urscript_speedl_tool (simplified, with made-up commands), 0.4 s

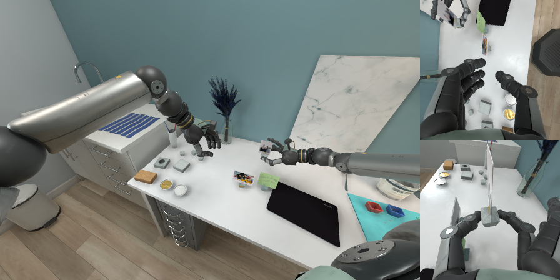R 281 474 544, -78 39 49, 45 -19 87, 23, tips 0 -22 144, 23 98 132, 0 19 146, -23 99 132. L 7 340 425, 54 83 12, -36 36 -86, 18, tips 0 19 144, 23 -17 146, 0 -17 146, -23 -17 146. Camera 652, 0 57 82, 100 0 0

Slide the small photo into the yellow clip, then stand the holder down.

right: speedl(in_tool([-0.136, 0.124, -0.081, 0.10, -0.01, 0.15]), a=5)
right: rq_move(237)
right: set_thumb([0.000, 0.000, 0.000])
right: set_index([0.000, 0.000, 0.000])
right: set_middle([0.000, 0.000, 0.000])
right: set_ring([0.000, 0.000, 0.000])
left: speedl(in_tool([0.000, 0.000, 0.000, 0.00, 0.00, 0.00]), a=5)
left: rq_move(218)
left: set_thumb([0.000, 0.000, 0.000])
left: set_index([0.000, 0.000, 0.000])
left: set_middle([0.000, 0.000, 0.000])
left: set_ring([0.000, 0.000, 0.000])
